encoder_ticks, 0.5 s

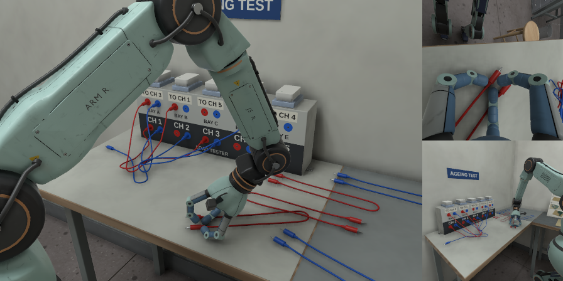R joints 19 39 106 29 62 -105, 341 -32 8, -34 51 -79, 50 81 31, 18, tips 0 -17 131, 14 8 131, -14 9 131. Torso joints 218. Base. Camera -153 -468 546, 71 56 -43, 61 -79 -3
2263,2493,3250,2372,2749,853,18,0,-17,131,14,8,131,-14,9,131,218,0,0,2048

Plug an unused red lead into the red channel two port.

2263,2505,3245,2377,2742,847,11,0,-13,133,12,7,133,-11,6,133,218,0,0,2048
